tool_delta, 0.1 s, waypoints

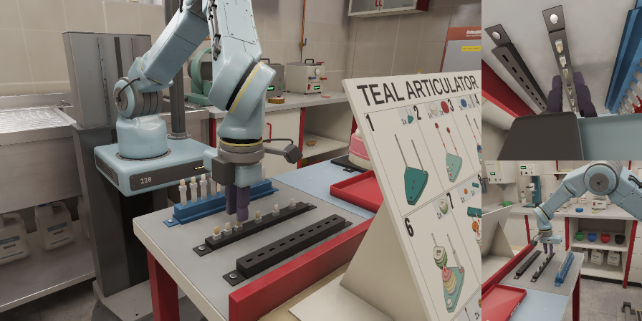R 1 235 451, -1 100 1, -61 -1 79, 17. Base. Camera 283, 0 32 95, 100 -1 0

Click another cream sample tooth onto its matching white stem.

R500501517500500500500 B500500500
